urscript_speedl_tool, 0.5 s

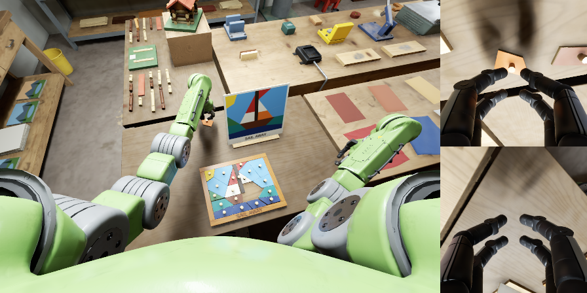R 536 671 282, 0 100 0, -57 0 -82, 17, tips 18 -16 147, 18 17 147, -18 17 146, -18 -17 147. L -79 713 569, 1 98 18, -100 0 3, 17, tips 18 17 146, 18 -17 147, -18 -17 146, -18 17 147. Base. Head 0 62. Camera 781, 0 88 47, 100 0 0

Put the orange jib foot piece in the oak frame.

speedl(in_tool([0.001, 0.001, 0.000, 0.00, 0.00, 0.00]), a=5) # right
rq_move(220) # right
set_thumb([0.000, 0.000, 0.000]) # right
set_index([0.000, 0.000, 0.000]) # right
set_middle([0.000, 0.000, 0.000]) # right
set_ring([0.000, 0.000, 0.000]) # right
speedl(in_tool([-0.024, -0.003, 0.012, 0.00, -0.02, 0.03]), a=5) # left
rq_move(220) # left
set_thumb([0.000, 0.000, 0.000]) # left
set_index([0.000, 0.000, 0.000]) # left
set_middle([0.000, 0.000, 0.000]) # left
set_ring([0.000, 0.000, 0.000]) # left
set_base([0.000, 0.000, 0.000])
set_head([0.00, 0.00])
